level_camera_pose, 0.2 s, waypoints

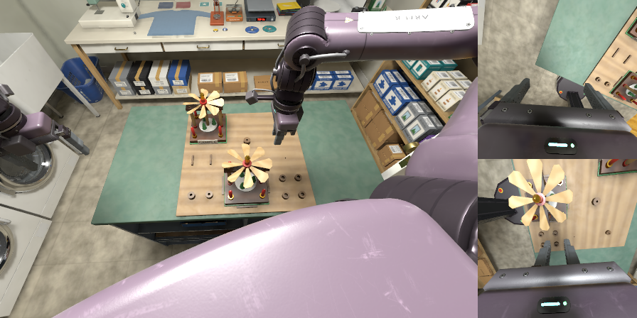R 115 454 355, -1 100 -1, -4 1 100, 26. L -457 410 253, 0 100 0, 92 0 39, 110. Base. Head -23 59. Camera 734, 0 86 52, 100 0 0
R529614339499600499496501600026 L386603313500600500592500539110 B500500500 E500500

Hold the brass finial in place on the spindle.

R529613339500600500496500600026 L385603313500600500592500539110 E501500
